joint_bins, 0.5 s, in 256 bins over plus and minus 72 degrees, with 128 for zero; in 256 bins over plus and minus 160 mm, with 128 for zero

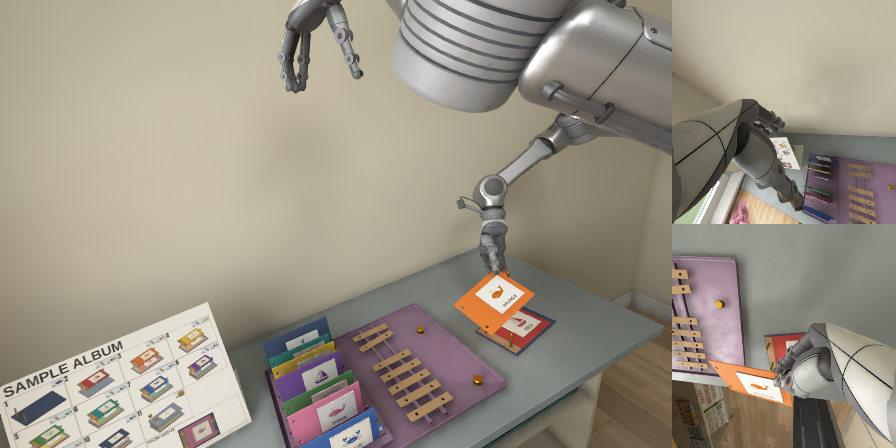R joints 50 77 -77 105 -66 53 -87, 452 -207 168, -29 89 -36, 14 -34 -93, 0, tips 17 44 134, 25 56 136, 6 57 135, -11 57 132. L joints 113 43 -58 79 80 -101 59, 692 72 705, 0 0 -100, -100 0 0, 104, tips 9 10 133, 25 -112 135, 6 -113 135, -11 -113 131. Torso joints 810. Base. Camera 379 609 690, 51 -77 -38, -86 -48 -18

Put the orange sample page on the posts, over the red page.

111 129 130 111 149 140 100 1 127 128 128 128 128 128 128 128 128 128 128 128 128 128 128 128 128 128 128 255 128 128 128 128 128 128 128 128 128 128 128 128 128 128 128 128
